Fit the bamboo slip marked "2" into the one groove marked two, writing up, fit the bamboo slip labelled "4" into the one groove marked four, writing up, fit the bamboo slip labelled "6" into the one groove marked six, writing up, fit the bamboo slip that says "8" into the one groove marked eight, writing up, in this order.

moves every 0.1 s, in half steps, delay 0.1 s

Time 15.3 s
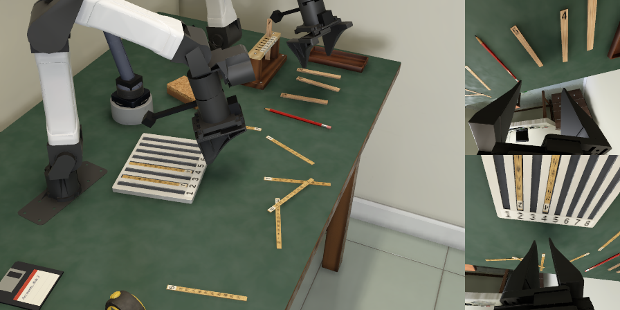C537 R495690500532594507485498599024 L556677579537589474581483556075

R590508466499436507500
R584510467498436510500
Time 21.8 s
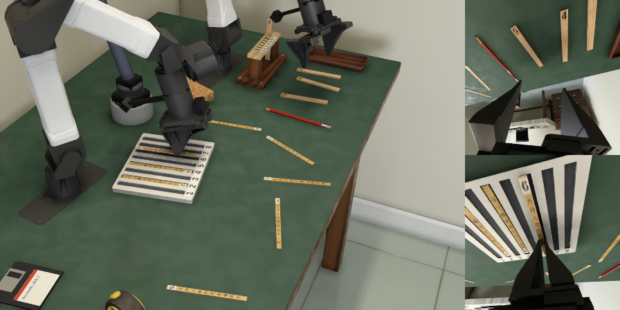C537 R475698518531595499522494597008 L556677579537589474581483556075

hold
R508506508500500500500
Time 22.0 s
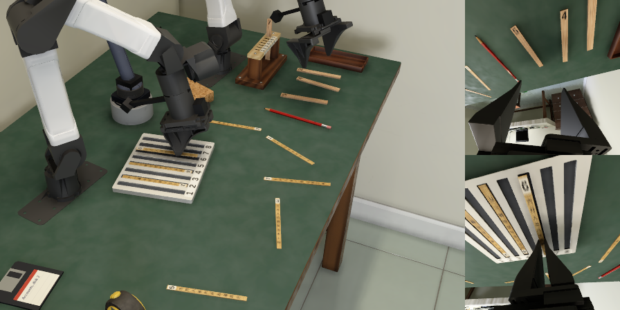C537 R475699518531595499522494597008 L556677579537589474581483556075

hold
hold
R507502506
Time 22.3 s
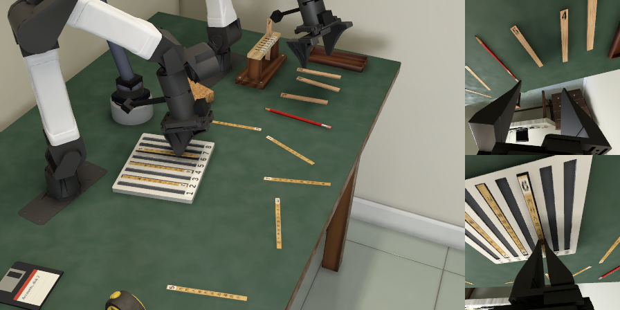C537 R476699519531595499522494597008 L556677579537589474581483556075

hold
hold
R507502506502500499506
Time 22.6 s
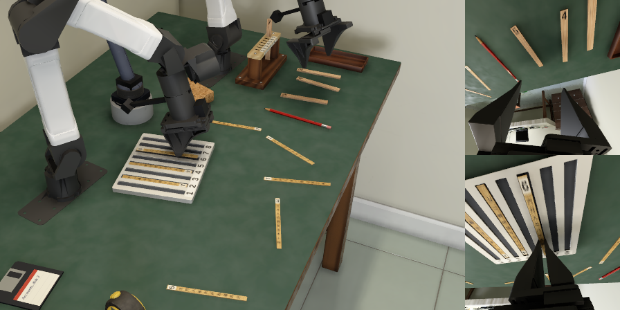C537 R476699519530595499522494597008 L556677579537589474581483556075

hold
hold
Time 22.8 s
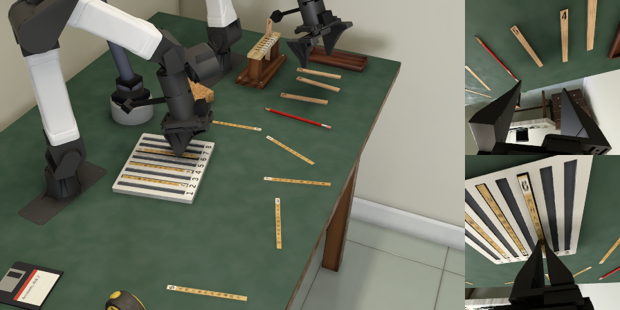C537 R476699519530595499522494597014 L556677579537589474581483556075

hold
hold
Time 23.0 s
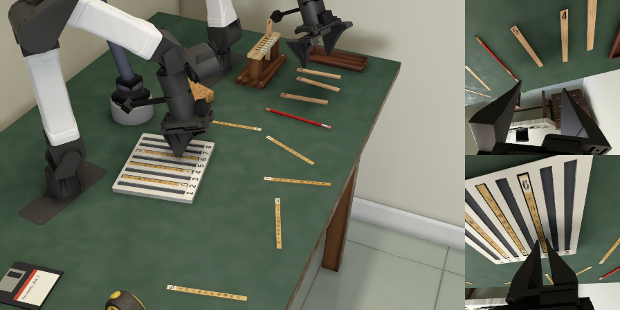C537 R476699518530595499522494597014 L556677579537589474581483556075

hold
R500476506495504504500
R500454511492508508510
R526442541492510508500
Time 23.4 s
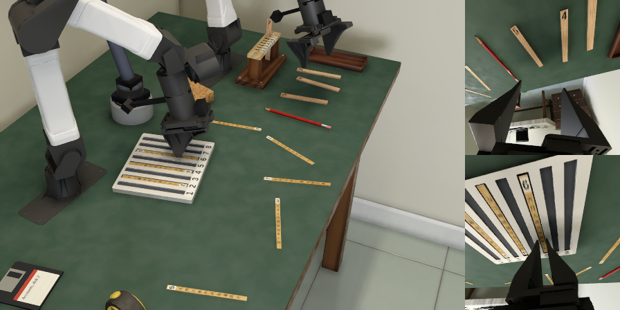C537 R476699519530595499522494597014 L556677579537589474581483556075

R557442574495512504500
R577464600497512503500
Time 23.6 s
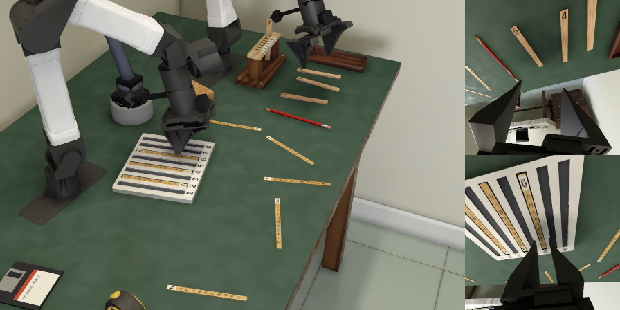C537 R477695520529596498523495597024 L556677579537589474581483556075

R587490613498512505500
R590504616499512507500
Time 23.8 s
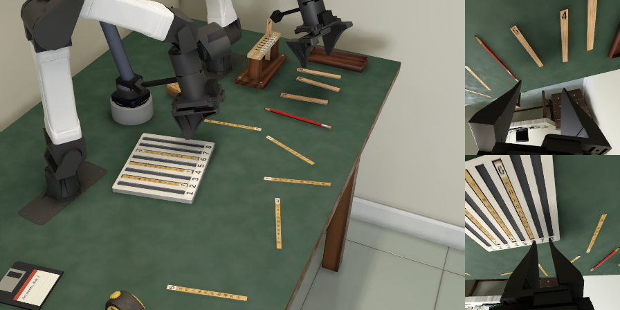C537 R483690527530595498524494597024 L556677579537589474581483556075

R593512617498512505500
R587522609499510503500
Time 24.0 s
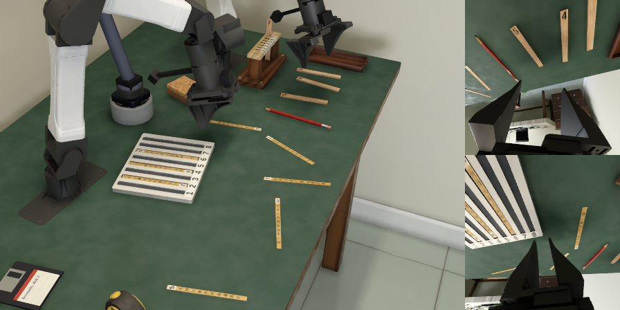C537 R490690536529596498525494597024 L556677579537589474581483556075

R576534594500508500500
R555542568499504498500
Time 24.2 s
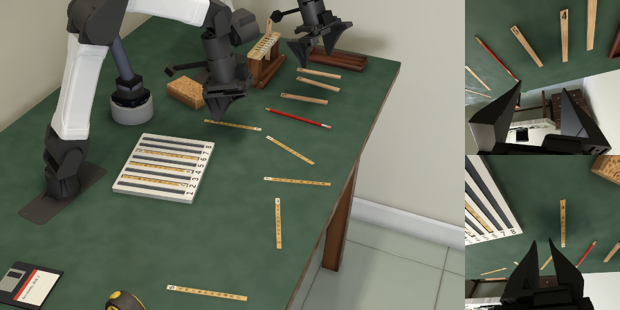C537 R498690544529596499527493596024 L556677579537589474581483556075

R538544545501504497500
R524534527499502498500
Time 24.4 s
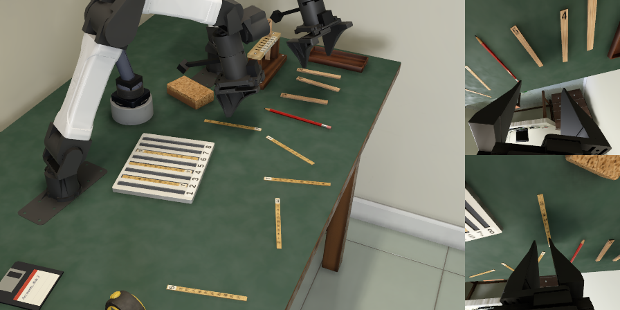C537 R503693551530595500527491596024 L556677579537589474581483556075

R519520518
R516508517
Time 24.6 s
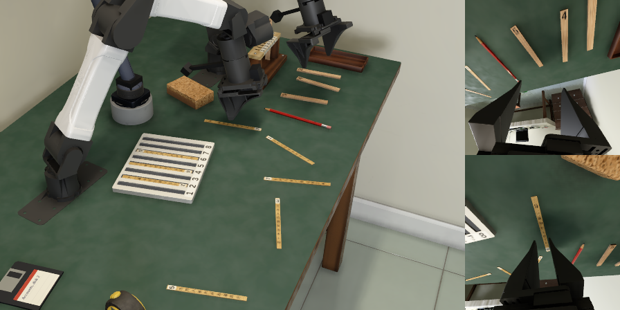C537 R504696552529596499528493596024 L556677579537589474581483556075

hold
hold
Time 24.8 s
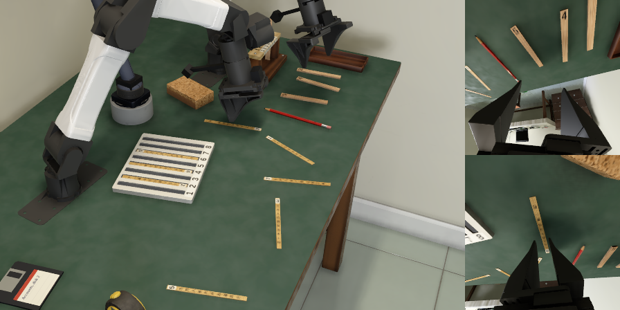C537 R505696552529596499528492596024 L556677579537589474581483556075

hold
R529510507503498497500
R546514502507496497500
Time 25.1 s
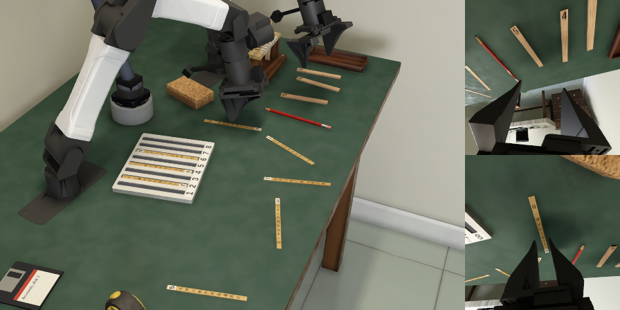C537 R505696552529596499528492596024 L556677579537589474581483556075

R558520499
R559528495
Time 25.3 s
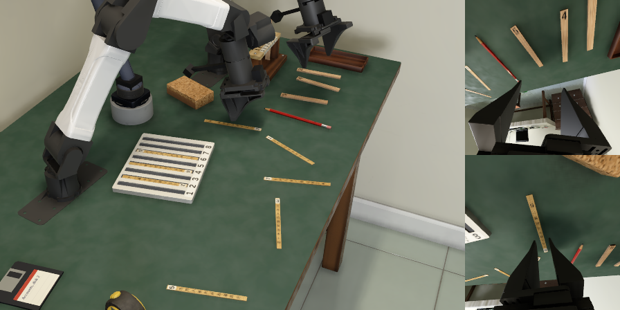C537 R507697552530595500528491596024 L556677579537589474581483556075

R542540487503498501500
R518548486500498504500
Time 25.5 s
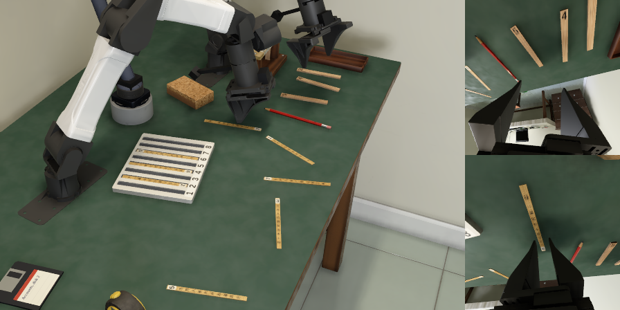C537 R510698551530595501528490596024 L556677579537589474581483556075

R502550490498498505500
R492550492499496507500
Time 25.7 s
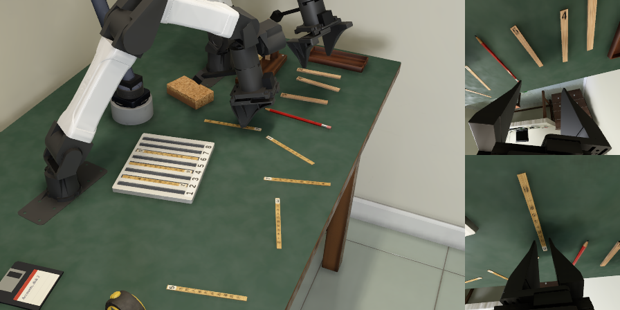C537 R512700550530595501528490595024 L556677579537589474581483556075

R488548492
R490542491497498508500
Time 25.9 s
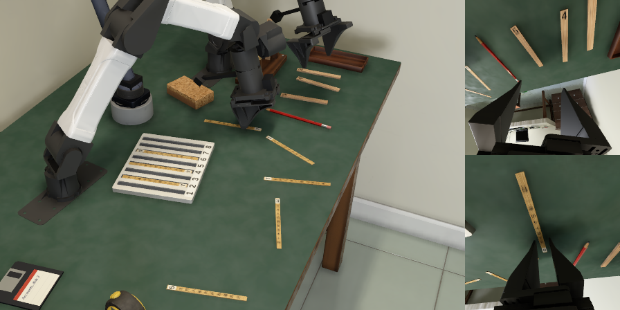C537 R512701550530595501528490595024 L556677579537589474581483556075

hold
R491538493497498508484
hold
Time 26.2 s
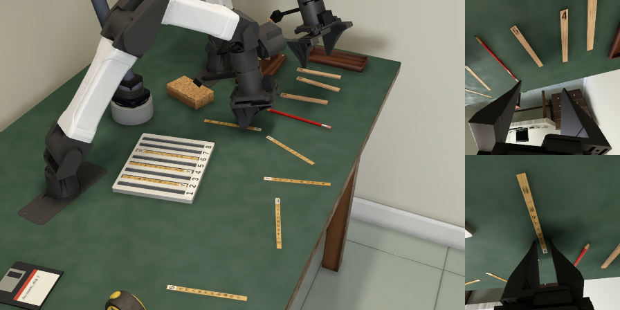C537 R512701550530595501528490596024 L556677579537589474581483556075

hold
hold
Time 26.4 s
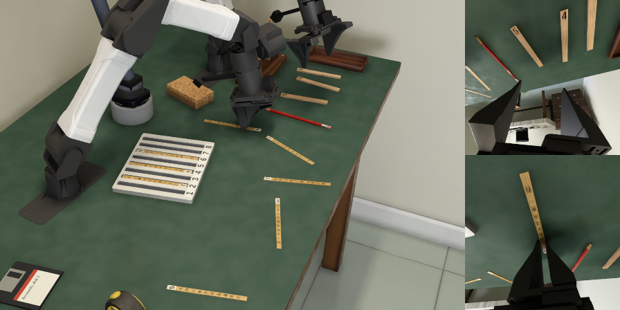C537 R512701550530595500528491596008 L556677579537589474581483556075

hold
R493538499499498507497
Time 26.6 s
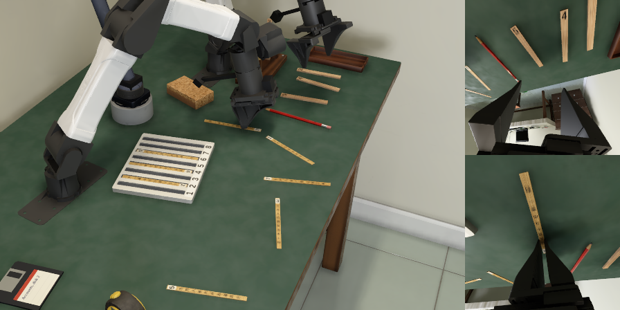C537 R512701550530595500528491596008 L556677579537589474581483556075

hold
hold
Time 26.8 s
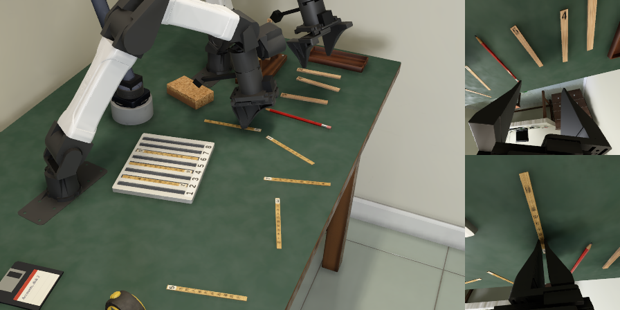C537 R512701550530595500528491596008 L556677579537589474581483556075

R490490498497498503500
R484446494497498497500
R464424481498494494500
R440412465500490489500
R411416448501488487500
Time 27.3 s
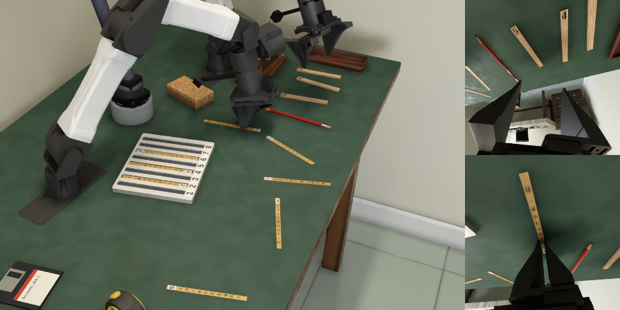C537 R511701550530595500527492596008 L556677579537589474581483556075

R388438434501486487500
R381468429500486489500
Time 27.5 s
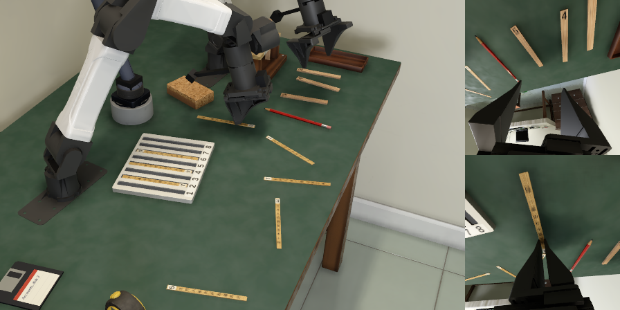C537 R506694546531595500526491596008 L556677579537589474581483556075

R384496430499486492500
R397516437499488492500
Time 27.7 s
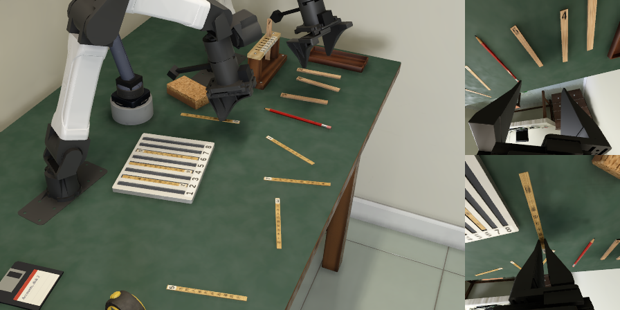C537 R499690542532595501524490597008 L556677579537589474581483556075

R418524450
R445528467501492491500
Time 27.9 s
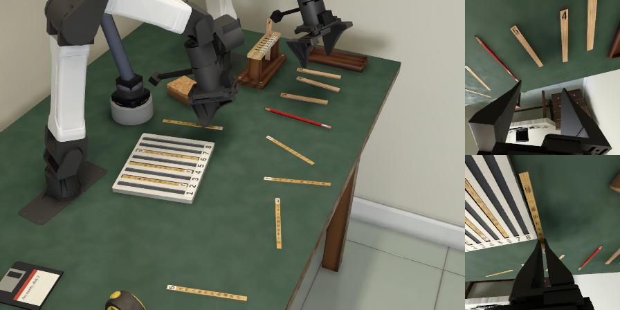C537 R489691537532595501522492597008 L556677579537589474581483556075

R470528480501494491500
R487520490500494494500
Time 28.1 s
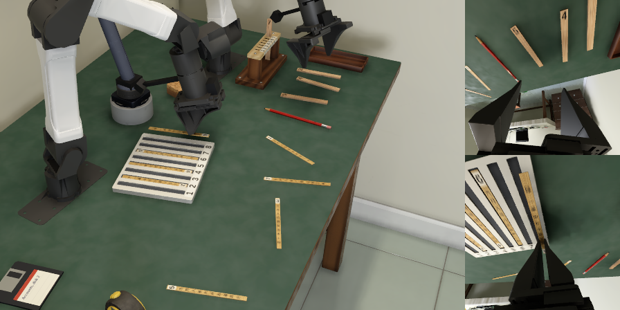C537 R480694531531595501521492598008 L556677579537589474581483556075

R496512495
R500502500500496494500
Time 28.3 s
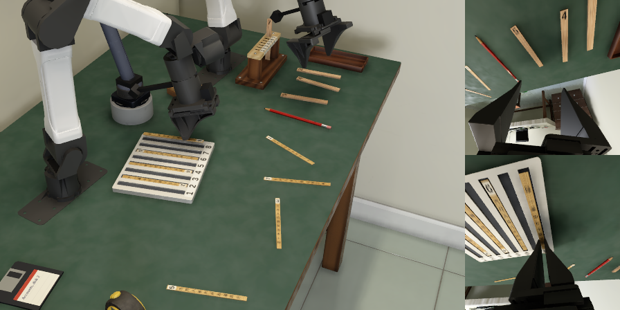C537 R478696530531595500520493598008 L556677579537589474581483556075

hold
hold
